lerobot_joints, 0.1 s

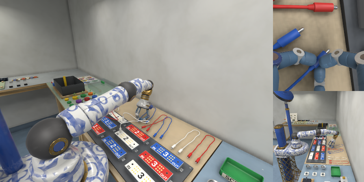R joints -9 79 33 33 -29 98 -110, 573 176 9, -42 -12 -90, -68 69 23, 8, tips 0 -12 132, 9 5 128, -11 8 132. Torso joints 569. Base. Camera 42 -385 538, 62 69 -37, 75 -66 1
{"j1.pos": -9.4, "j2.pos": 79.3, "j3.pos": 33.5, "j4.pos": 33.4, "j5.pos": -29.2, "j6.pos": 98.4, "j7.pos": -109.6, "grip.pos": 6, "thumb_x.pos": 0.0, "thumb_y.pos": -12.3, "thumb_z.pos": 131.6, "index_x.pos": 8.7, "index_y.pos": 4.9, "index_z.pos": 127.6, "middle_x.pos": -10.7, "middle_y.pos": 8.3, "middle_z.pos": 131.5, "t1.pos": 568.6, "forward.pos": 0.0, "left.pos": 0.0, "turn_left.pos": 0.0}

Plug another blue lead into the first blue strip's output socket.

{"j1.pos": -9.4, "j2.pos": 78.0, "j3.pos": 33.6, "j4.pos": 33.3, "j5.pos": -28.8, "j6.pos": 99.9, "j7.pos": -109.8, "grip.pos": 4, "thumb_x.pos": 0.0, "thumb_y.pos": -10.1, "thumb_z.pos": 130.1, "index_x.pos": 12.2, "index_y.pos": 7.5, "index_z.pos": 130.2, "middle_x.pos": -8.4, "middle_y.pos": 3.7, "middle_z.pos": 129.3, "t1.pos": 569.0, "forward.pos": 0.0, "left.pos": -0.1, "turn_left.pos": 0.0}
